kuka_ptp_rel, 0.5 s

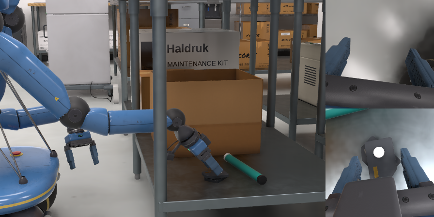R joints -7 35 53 1 -50 -1, 771 -126 276, 62 9 -78, 14 -99 0, 69. L joints 21 -22 115 28 -90 101, 332 198 204, 21 -42 -88, -87 -50 3, 94. Torso joints 106. Camera 384 -1610 800, 14 97 -21, 99 -14 -1

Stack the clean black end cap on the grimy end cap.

R: PTP_REL {A1 0.18, A2 -9.45, A3 24.86, A4 0.05, A5 -15.40, A6 0.11}
R: GRIP(94.0)
